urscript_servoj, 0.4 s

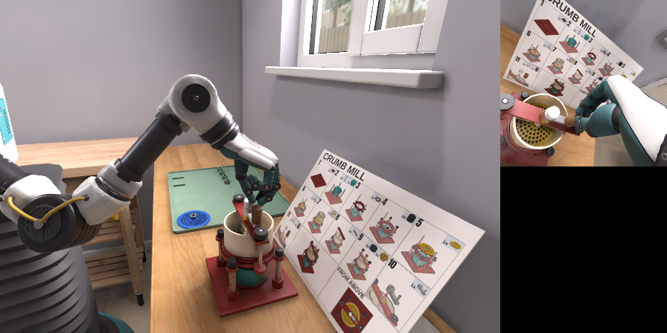R joints 47 40 92 27 -97 15, 556 -499 244, 2 -3 -100, 94 -34 3, 1, tips 14 38 125, 20 53 125, 4 54 125, -9 33 67, -20 35 60. Torso joints 308. Base. Camera 317 -907 490, 45 82 -36, 88 -48 1
servoj([0.8146, 0.6999, 1.6006, 0.4679, -1.7009, 0.2576])
rq_move(253)
set_thumb([0.014, 0.038, 0.125])
set_index([0.020, 0.053, 0.125])
set_middle([0.004, 0.054, 0.125])
set_ring([-0.009, 0.033, 0.067])
set_little([-0.020, 0.035, 0.060])
set_torso([0.308])
set_base([0.000, 0.000, 0.0000])

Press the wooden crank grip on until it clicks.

servoj([0.8191, 0.6985, 1.5994, 0.4657, -1.7042, 0.2552])
rq_move(246)
set_thumb([0.015, 0.033, 0.124])
set_index([0.022, 0.060, 0.125])
set_middle([0.005, 0.060, 0.125])
set_ring([-0.009, 0.036, 0.067])
set_little([-0.020, 0.036, 0.060])
set_base([0.000, 0.000, -0.0004])
